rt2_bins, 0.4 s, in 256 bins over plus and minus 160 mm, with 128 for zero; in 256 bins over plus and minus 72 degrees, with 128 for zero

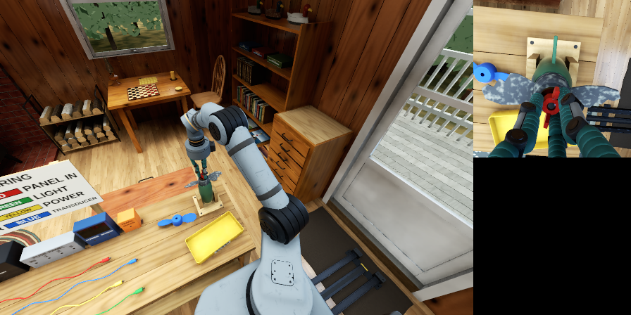R 625 18 250, 0 0 -100, 74 -67 0, 21. Camera 15 132 926, 65 -32 -69, -44 -90 0

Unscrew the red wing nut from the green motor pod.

0 128 128 130 128 128 213 228
